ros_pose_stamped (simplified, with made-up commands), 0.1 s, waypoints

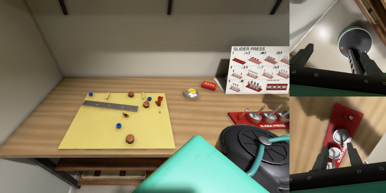R 7 -878 157, 0 -1 -100, -100 9 -1, 43. L 349 351 329, 0 1 -100, 0 -100 -1, 110. Base. Head -37 42. Camera 117 -52 529, 60 -45 -66, -61 -80 0
right_pose: {position: {x: 0.0070, y: -0.8776, z: 0.1572}, orientation: {x: 0.673, y: -0.740, z: 0.006, w: 0.003}}
right_gripper: {position: 0.0429}
left_pose: {position: {x: 0.3491, y: 0.3510, z: 0.3287}, orientation: {x: -1.000, y: 0.000, z: 0.001, w: 0.003}}
left_gripper: {position: 0.1100}
base: {forward: 0.0000, left: 0.0000, turn_left: 0.000}
head: {pan: -0.650, tilt: 0.726}

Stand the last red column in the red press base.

right_pose: {position: {x: 0.0813, y: -0.8070, z: 0.1590}, orientation: {x: 0.733, y: -0.680, z: 0.005, w: -0.002}}
left_pose: {position: {x: 0.3491, y: 0.3501, z: 0.3291}, orientation: {x: -1.000, y: 0.000, z: 0.000, w: 0.000}}
base: {forward: -0.0001, left: -0.0001, turn_left: 0.000}
head: {pan: -0.647, tilt: 0.726}
